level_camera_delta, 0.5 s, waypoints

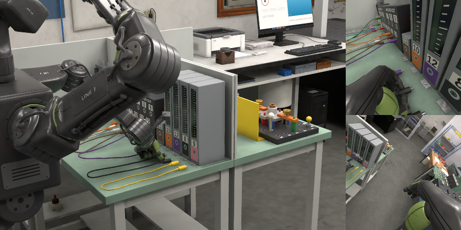R -87 270 1192, 0 100 0, 85 0 53, 96, tips 15 -12 123, 21 106 124, 4 106 125, -13 107 122, -28 104 102. L -62 714 1681, 45 87 21, 40 1 -91, 2, tips 18 -34 106, 18 -59 107, 6 -43 73, -10 -40 66, -21 -39 59. Base. Camera 710, -1 31 95, 100 3 0

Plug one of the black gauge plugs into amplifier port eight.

R500500500500500500500 L500495500500500500498t501489495i502511495m500500495r500500495l501499495 B500500500
